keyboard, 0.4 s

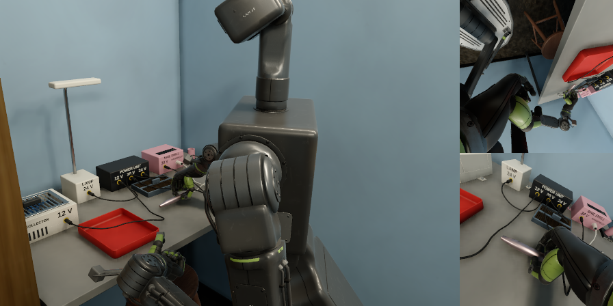R -163 607 1210, -17 97 -19, -76 -1 65, 5, tips 19 32 107, 18 59 109, 6 45 62, -10 44 55, -22 42 50. L -146 526 805, 6 -19 98, -15 -97 -18, 14, tips 17 -27 106, 17 -67 107, 7 -44 74, -10 -41 66, -22 -39 59. Base. Camera 624, 1 33 94, 100 -2 0

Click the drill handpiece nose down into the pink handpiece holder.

R> d8 r1 s2 l1 x5 thumb 1 1 -1 index 1 -1 -1
